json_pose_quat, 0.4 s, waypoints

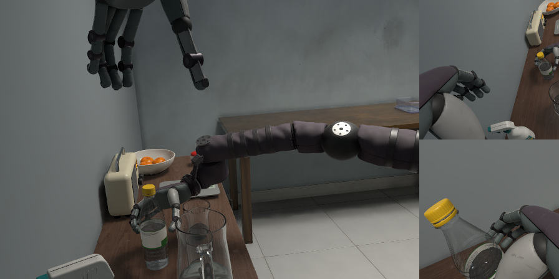R 759 184 908, -36 83 -42, 92 40 0, 83, tips 15 -7 140, 21 91 141, 4 91 141, -12 93 136, -28 95 120. L 445 413 1312, 0 0 -100, -100 0 0, 114, tips 15 24 137, 21 -109 141, 4 -109 140, -13 -110 136, -28 -111 118. Camera 115 723 1358, 61 -74 -27, -78 -62 -6
{"right": {"position": [0.759, 0.184, 0.908], "rotation": [0.449, -0.463, -0.706, -0.294], "gripper": 0.083, "thumb": [0.015, -0.007, 0.140], "index": [0.021, 0.091, 0.141], "middle": [0.004, 0.091, 0.141], "ring": [-0.012, 0.093, 0.136], "little": [-0.028, 0.095, 0.120]}, "left": {"position": [0.445, 0.413, 1.312], "rotation": [0.001, 0.707, -0.707, 0.000], "gripper": 0.114, "thumb": [0.015, 0.024, 0.137], "index": [0.021, -0.109, 0.141], "middle": [0.004, -0.109, 0.140], "ring": [-0.013, -0.110, 0.136], "little": [-0.028, -0.111, 0.118]}}

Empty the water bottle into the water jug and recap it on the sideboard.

{"right": {"position": [0.759, 0.183, 0.908], "gripper": 0.075, "thumb": [0.015, -0.004, 0.140], "index": [0.021, 0.087, 0.141], "middle": [0.004, 0.085, 0.141], "ring": [-0.012, 0.086, 0.136], "little": [-0.028, 0.087, 0.120]}}
